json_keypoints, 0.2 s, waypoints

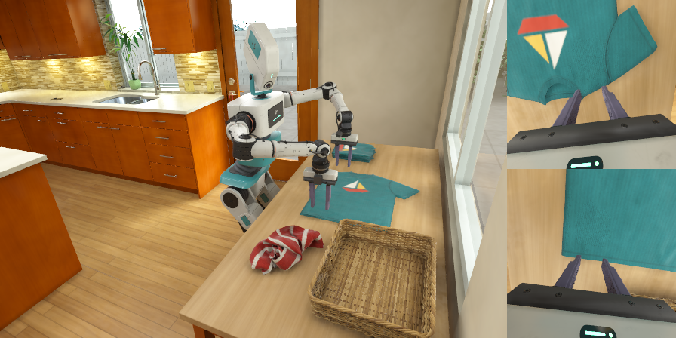R 464 -327 841, 0 0 -100, 100 -1 0, 51. L 470 119 841, 0 0 -100, -100 1 0, 51. Base. Camera 750 -1447 1558, -42 80 -42, 90 43 -8
{"right": {"points": [463.4, -327.5, 961.0, 427.9, -326.9, 840.9, 499.2, -327.8, 841.0]}, "left": {"points": [470.8, 119.4, 960.8, 434.8, 119.9, 840.9, 506.0, 119.0, 840.7]}, "base": [0.0, 0.0, 0.000]}

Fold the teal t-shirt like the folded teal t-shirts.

{"right": {"points": [462.8, -326.0, 948.5, 427.3, -325.5, 828.5, 498.6, -326.4, 828.5]}, "left": {"points": [471.5, 118.9, 949.2, 435.6, 119.4, 829.3, 506.9, 118.6, 829.1]}, "base": [-0.2, 0.0, 0.000]}
